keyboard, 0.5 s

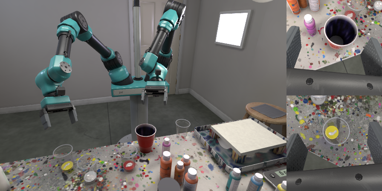R -323 364 534, 35 75 -56, -60 -28 -75, 94. L 49 348 688, -15 49 -86, -98 5 20, 94. Camera 571, 0 42 91, 100 1 0

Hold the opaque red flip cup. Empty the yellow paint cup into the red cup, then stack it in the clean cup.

R> a6 f17 s24 i6 e18 l15 L> a13 f22 s26 k1 e2 j2
